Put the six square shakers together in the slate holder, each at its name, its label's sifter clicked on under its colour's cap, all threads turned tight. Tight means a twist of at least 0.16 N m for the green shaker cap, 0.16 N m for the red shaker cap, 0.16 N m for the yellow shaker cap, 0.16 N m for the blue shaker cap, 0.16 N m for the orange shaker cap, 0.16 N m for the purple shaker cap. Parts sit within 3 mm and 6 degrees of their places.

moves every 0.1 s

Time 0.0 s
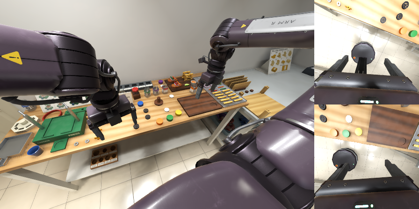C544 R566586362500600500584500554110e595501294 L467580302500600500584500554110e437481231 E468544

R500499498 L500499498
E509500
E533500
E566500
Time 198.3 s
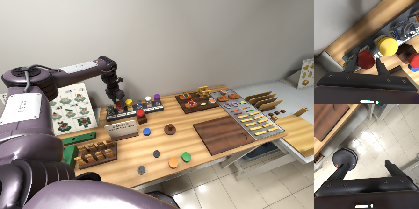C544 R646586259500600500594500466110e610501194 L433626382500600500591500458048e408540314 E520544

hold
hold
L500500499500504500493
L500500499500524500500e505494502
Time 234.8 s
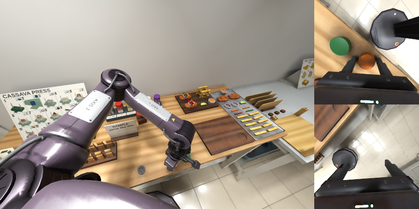C544 R646586259500600500594500466110e609501194 L521649294500600500437500422063e464547326 E520544

hold
hold
hold
hold
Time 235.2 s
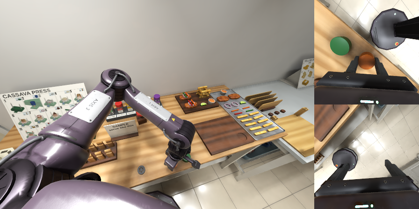C544 R646586259500600500594500466110e609501194 L521649294500600500437500422047e464547326 E520544

L498499501500499500500
L494492511500496500500
L490484523500490500496
L485480538500479500500e470485503
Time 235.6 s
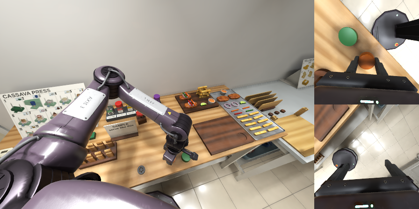C544 R646586259500600500594500466110e609501194 L518645301500600500446500416047e459545327 E520544

L480479549500470500500
L478479555500463500500
L478480557500459500500e467486498
L478480556500457500500e476483496
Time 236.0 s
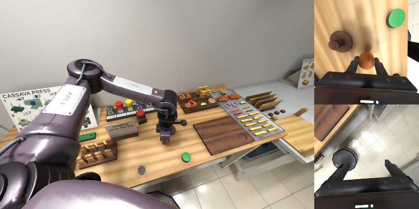C544 R646586259500600500594500466110e610501194 L510636326500600499502499400047e443540327 E520544

L478480556501456500500e481489496
L478481556501455500500e488489496
L478481557500454500500e494489497
L478481556500454500500e499492498
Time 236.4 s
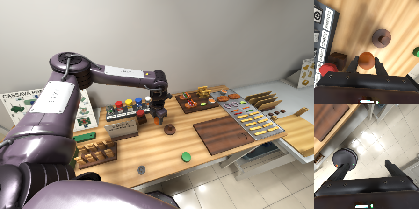C544 R646586259500600500594500466110e609501194 L500627351500600499566499425047e436534325 E520544

L477481556500454500500e505492499
L478480556501455500500e510493500
L478481556501457501500
L479484555501461501500
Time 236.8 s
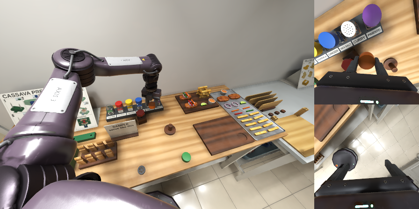C544 R646586259500600500594500466110e609501194 L491619376500600499598500482047e439531325 E520544

L479488552500465500500e534506504
L481494545500472500500e541508503
L485499537501480500500e543512501
L491505523502489500500e533514500
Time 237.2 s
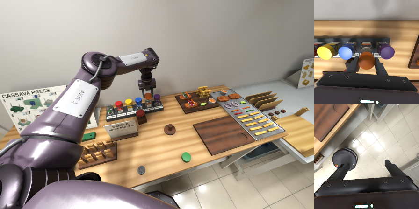C544 R646586258500600500594500466110e609501193 L484617394500600499598500520047e454534326 E520544

L495507511e519513500
L496506503e511510500
L497502499500500500500e507504500
Le506503500
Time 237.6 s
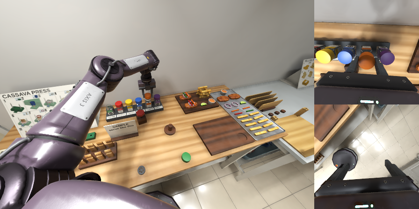C544 R646586258500600500594500466110e609501193 L483619397500600500598500522047e458537326 E520544

hold
hold
hold
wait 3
L498500497
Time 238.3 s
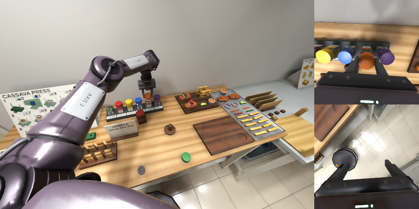C544 R646586258500600500594500466110e609501193 L483620397500600500598500522047e458538326 E520544

L498500496
L497500496
hold
hold
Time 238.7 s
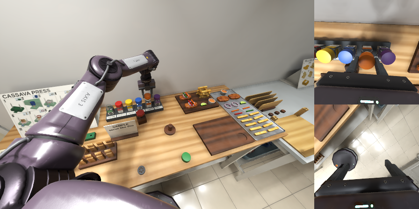C544 R646586258500600500594500466110e609501193 L483620396500600500598500522047e457537326 E520544

hold
L499503498
L499506497
L499509497
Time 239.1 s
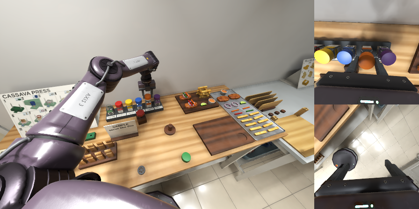C544 R646586258500600500594500466110e609501193 L483621396500600500598500522047e457538326 E520544

L498511498
L498511498
L499509498501504500500
L498505498500523500500
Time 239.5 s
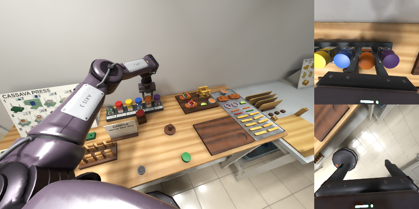C544 R646586258500600500594500466110e609501193 L483625396500600500599500515047e457540326 E520544

L498503498500544500500
L498503498500554500500e502499500
L498503498500556500500e503503500
L498503498500556500500e505504499
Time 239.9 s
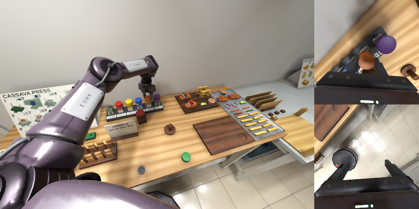C544 R646586259500600500594500466110e609501194 L483625396500600500580500440047e457538326 E520544

L498503498500557500500e506505499
L498503498500557500500e505506500
L498503498500556500500e504504500
L498503498500556500500e503502500
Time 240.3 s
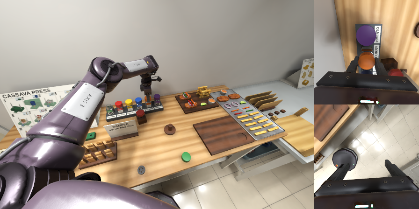C544 R646586259500600500594500466110e609501194 L483625397500600500508500400047e457538326 E520544

L498502498500556500500e504504500
L498503498500556500500e504505500
L498503498500556500500e504505500
L498502498500557500500e504505500
